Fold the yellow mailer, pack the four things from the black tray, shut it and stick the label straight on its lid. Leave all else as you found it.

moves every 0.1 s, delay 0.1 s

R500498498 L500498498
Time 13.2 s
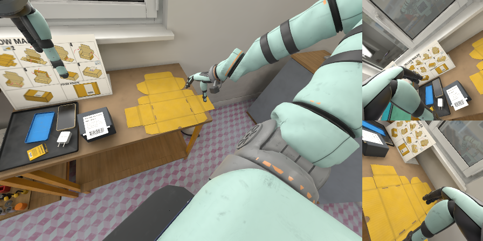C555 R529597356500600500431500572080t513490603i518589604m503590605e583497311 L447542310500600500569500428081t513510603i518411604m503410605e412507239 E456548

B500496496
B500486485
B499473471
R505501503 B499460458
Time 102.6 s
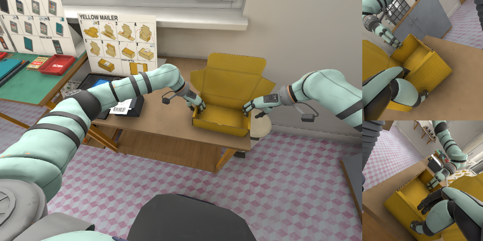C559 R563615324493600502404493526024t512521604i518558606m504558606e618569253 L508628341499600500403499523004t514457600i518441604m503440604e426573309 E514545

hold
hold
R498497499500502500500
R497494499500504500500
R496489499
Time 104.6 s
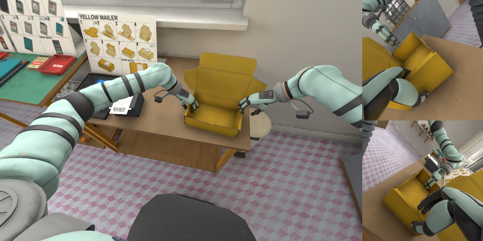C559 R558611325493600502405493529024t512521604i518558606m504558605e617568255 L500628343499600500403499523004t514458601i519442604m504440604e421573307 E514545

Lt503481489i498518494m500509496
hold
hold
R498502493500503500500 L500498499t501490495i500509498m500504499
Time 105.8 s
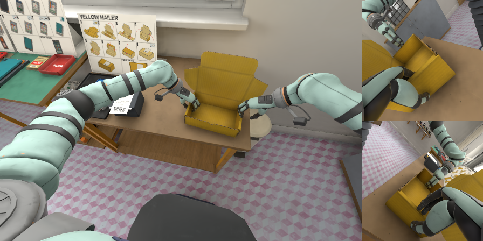C559 R557613322493600503406492534023t512521604i517556605m504557605e619568252 L502625343500600500403500525012t513463602i518439605m504438604e422572308 E514545

Ri501503501m500502501 L506477498499505498500t501497498i500503499m500503499
L501470496498504496500i500504500m500504500
R499503499i501507501 L494465495498502495500t501494498i500505500m500505500
Ri500509501m499504501 L490479497499500496500t501494498m500505500e488490499
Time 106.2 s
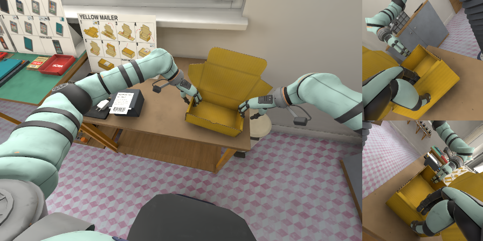C559 R557613322493600503406492534020t512521604i518553604m504556604e619568252 L503614342504600499405504531010t513464601i518442605m504441604e422568310 E514545

Ri500508501m499504501 L489496501t501495498
Ri500506501 L493501502t499505501i500501500m500501500
Rm500500501 Lt499515504i500499501m499499501
Ri500504501 Lt499517504i499498500
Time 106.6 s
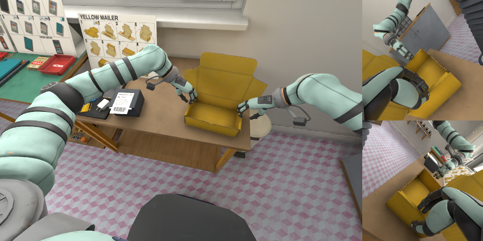C559 R557613322493600503406492534025t512521604i518559605m503560605e619568252 L500612342507600498405507531004t514462600i518445605m504444604e418566309 E514545

Ri500503501m500499501 Lt499513503i499498500m499498501
Ri500502501m500498501 L500499499t499508501
Ri500497500 L501502499
Ri500496499 L501505499
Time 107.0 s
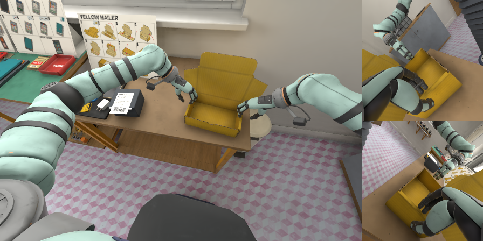C559 R557613322493600503406492534026t512521604i518562606m503559605e619568252 L500612342507600498405507531022t513477604i518443605m503443605e418566309 E514545

Rm500498501 L501506499500500501500
Rm500498502 L500506499
L500508499
L499511499
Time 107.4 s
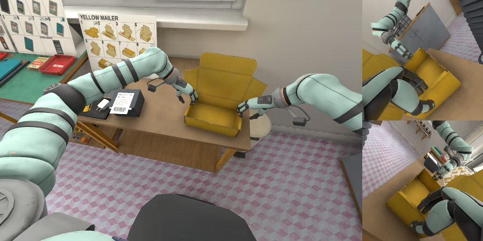C558 R557613323493600503406492534025t512521604i518558605m503559606e619568253 L500614342507600498405507531023t512478604i517443605m503443604e418567310 E514545

Rm501498500 Lm500498503
Rm501497500 L498508500i500500501
L498500500
L498492500m501497505
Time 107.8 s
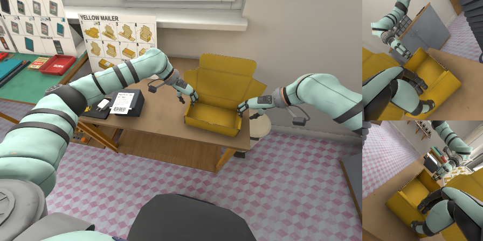C558 R557613323493600503406492534024t512521604i518558605m503559606e619568253 L500614343507600498405507531023t512478604i517442606m503444603e418568310 E514545

L499493500i501501500
L500495499
Li500500499
Lm499500499
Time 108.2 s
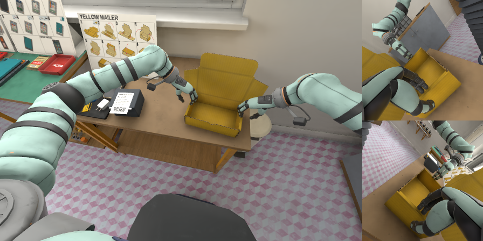C559 R557613322493600503406492534024t512521604i518558605m504557605e619568252 L500612342506600498405507531024t512478604i518443606m504441607e418566309 E514545

R501502498 L500498499t500502501i499498500m499499499
R501493499 L499492500t500508500i500493500m499493498
R501484499 L498487501t500513500i500487500m500488499
R500485499m500500499 L498490500t500517500i500484500m500484499
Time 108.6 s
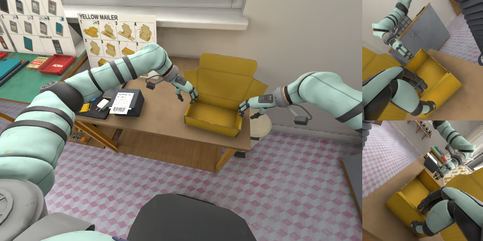C559 R557611322493600503406493534023t512521604i518558605m504556606e619567252 L499610342506600498405506531032t512483605i518439605m503437606e417565309 E514545

Rm500501499 Lt500518500i500482500m500483500
R499498499 Lt501517500i500482500m500483500
L500499499t501513499
Lm500493499
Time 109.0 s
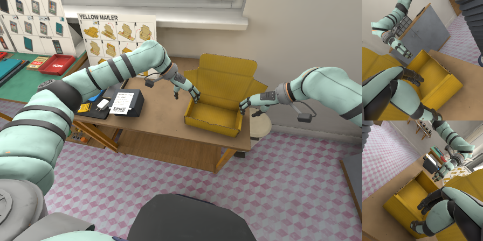C559 R557609322494600502406493534023t512521604i518558605m504557605e619565253 L499609342506600498405506531075t513504605i518416605m503417606e417564309 E514545

Lt500503499
R499503499
R499511499500501500500
R499514499
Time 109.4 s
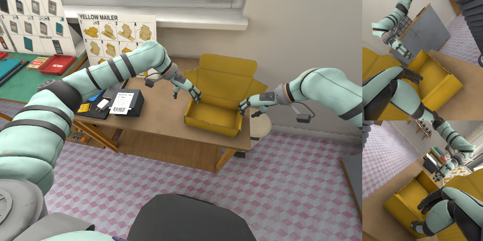C559 R557610322494600502406493534024t512521604i518558605m504557605e619566253 L499609342506600498405506531081t513508604i518413605m503412605e417564309 E514545

R499511499
R500508499
R501510499m499502501
R501511499m499502502
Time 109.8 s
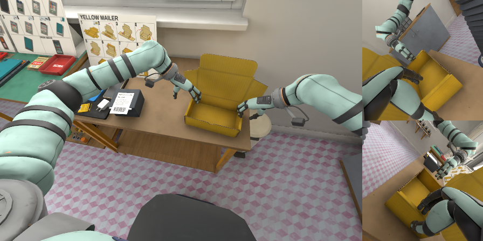C558 R557614323493600503407492535022t512521604i518557605m504556603e619569253 L499609343506600498405506531081t513508604i518413605m503412605e417564310 E514545

Ri500501501m499503503
R502504499m499504504
R502493499m500505505
R504479495499501499500i500501501m500505504
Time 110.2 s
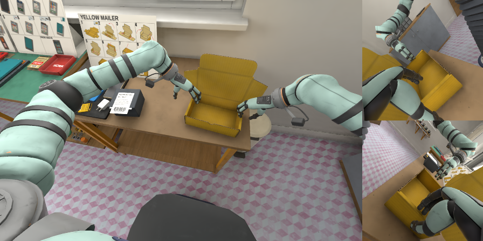C558 R557613323493600503407492535023t512521604i518558605m503556604e619569253 L499609343506600498405506531081t513509604i518413605m503412605e418564310 E514545

R506464488500504499500 L500497499
R511459479501504501500m500499499
R517463474501502504500m500498498
R522468473502501506500i500499499
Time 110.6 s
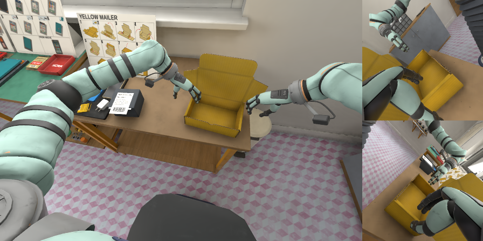C559 R561599316492600504408491539025t512521604i518558606m503559607e624560247 L499609342506600498405506531081t513509604i518413605m503412605e417564309 E514545

R525472472502500507500m500499499
R520479478501500505500
R509490489
hold
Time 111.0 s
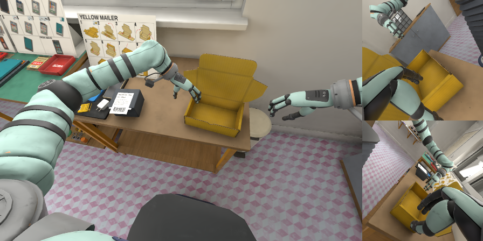C559 R569589307485599507410483539024t512521604i518557605m503558605e631553232 L499609342506600498405506531081t513509604i518413605m503412605e417564310 E514545

hold
hold
L486482498501495503500t500502499i500498499m500498500
L473467497502489507500
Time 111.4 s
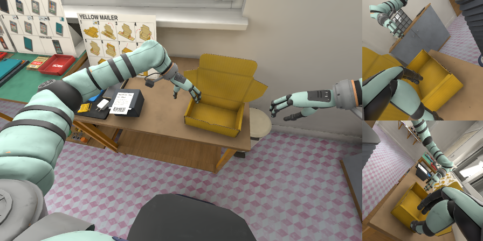C559 R569589306485599507410483539024t512521604i518557605m503558605e631552231 L498608342505600498405506530081t513508604i518413605m503412605e417564309 E514545

L474473499501485505500t500502500
R499498499 L481486502500483502500i500499500
L484492504500482500500
L485494505500481500500
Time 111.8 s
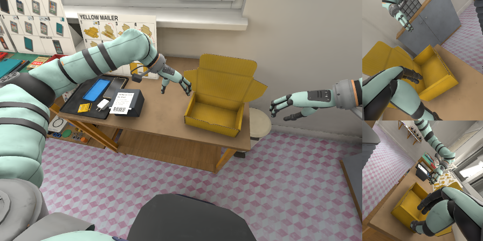C559 R569589306485599507410483539024t512521604i518557605m503558605e631552232 L489599343499600500400499507081t513511603i518410604m503410605e406555307 E514545

L484495505500481500500
L484495505500482500500
L484495506500482500500
L484496506500482500500
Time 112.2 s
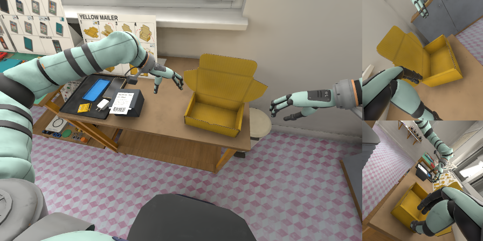C559 R569589306484599507410483539024t512521604i518557605m503558605e631552232 L482597346500600500403500478081t513511603i518411604m503410605e399551302 E514545

L482497507500482500500
L481498508500482500500
L481498508500482500500
L481498508501482500500
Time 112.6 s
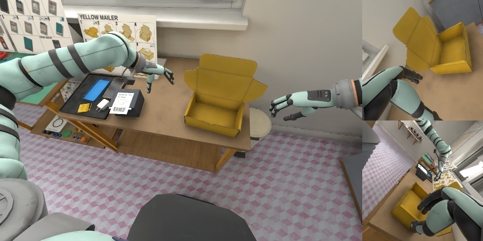C559 R569589306484599507410483539024t512521604i518557605m503558605e631552232 L474596349500600500413500451081t513511603i518411604m503410605e393547298 E514545

L481498508501481500500
L480499508500482500500
L480499509500482500500
L481499509500482501500
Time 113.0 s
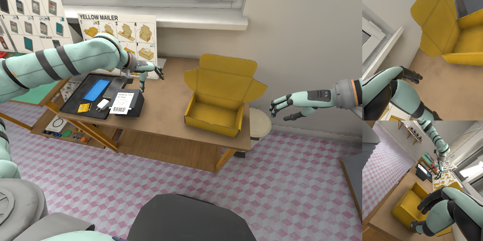C559 R569589306485599507410483539024t512521604i518557605m503558605e631552232 L465596353500600500430500429081t513511603i518411604m503410605e389544294 E514545

L481499508500482501500
L481499508501481500500
L481499509501481500500
L481498509500482500500
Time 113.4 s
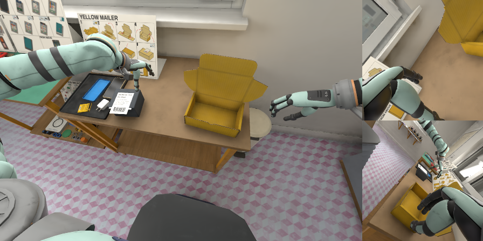C559 R569589306485599507410483539024t512521604i518557605m503558605e631552232 L456596358500600500453500412081t513511603i518411604m503410605e387543292 E514545

L481498508500482500500
L481499508500482501500
L481499508500482501500e502497502
L481499509501482500500
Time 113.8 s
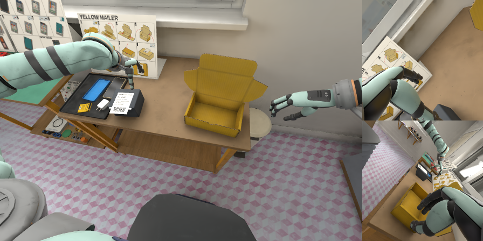C559 R569589306485599507410483539024t512521604i518557605m503558605e631552232 L448596362500600499479499402081t513511603i518411604m503410605e387542291 E514545

L481498509501482500500
L481499508500481501500
L481498508500481501500
L481498509500482500500
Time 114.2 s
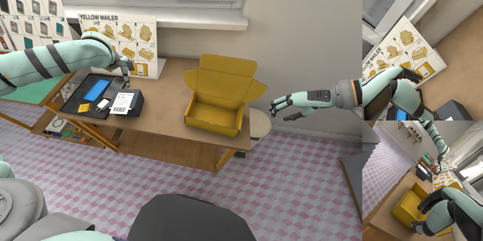C559 R569589306485599507410483539024t512521604i518557605m503558605e631553232 L439597366500600500508500400081t513511603i518411604m503410605e387541291 E514545

L481499509501482500500
L481499508501482501500
L481498508500482501500
L481498508500482500500
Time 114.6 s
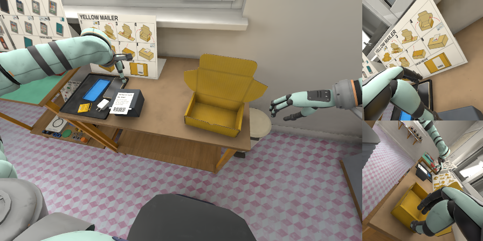C559 R569589306485599507410483539024t512521604i518557605m503558605e631553232 L431597370500600500535500406081t513511603i518411604m503410605e388541293 E514545

L481499508500482500500
L481499509500482501500
L481498509501481501500
L482499508501481501500
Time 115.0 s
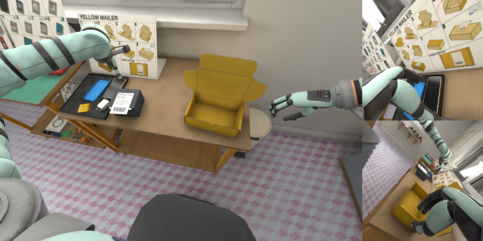C559 R569589306485599507410483539024t512521604i518557605m503558605e631552232 L422597375500600500560500420081t513511603i518411604m503410605e391542295 E514545

L481499508500482500500
L481499508500482500500
L482500508501482501500
L483502508501482501500
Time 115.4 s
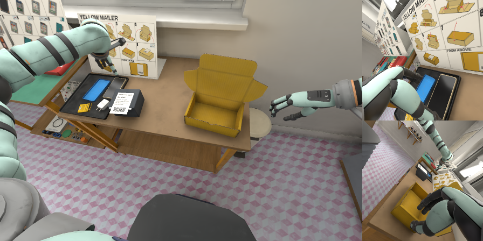C559 R569589306485599507410483539024t512521604i518557605m503558605e631552232 L414597379500600499581500441081t513511603i518411604m503410605e395544299 E514545

L483505507500482501500
L484507506500482500500
L484509506501482500500
L485509506501483501500
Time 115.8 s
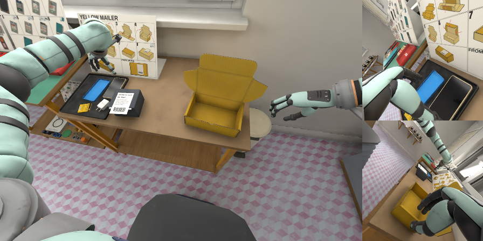C559 R569589306485599507410483539024t512521604i518557605m503558605e631552232 L406600382500600500594499466081t513511603i518411604m503410605e401546303 E514545

L492504503500490501500
hold
L500498498
L500498498501500500500
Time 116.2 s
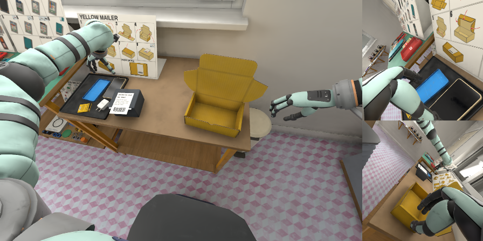C559 R569589306485599507410483539024t512521604i518557605m503558605e631552232 L403602384500600499597500478081t513511603i518411604m503410605e405549306 E514545

hold
hold
L499521498t500493501i500503501m500504500
L498542496i500505501m500506500e508519503
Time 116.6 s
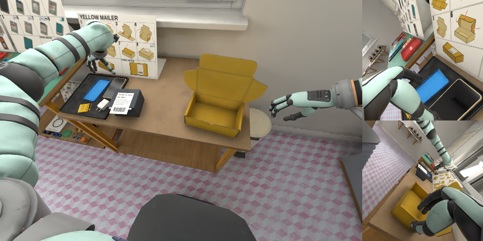C559 R569589306485599507410483539024t512521604i518557605m503558605e631552232 L403604384500600500598500478081t513510603i518411604m503410605e405549306 E514545

L499546496e510521503
L500539498t500496501m500501501
L500522498t500491501i500506501m500503500
Lt499500500i500502500m500502500
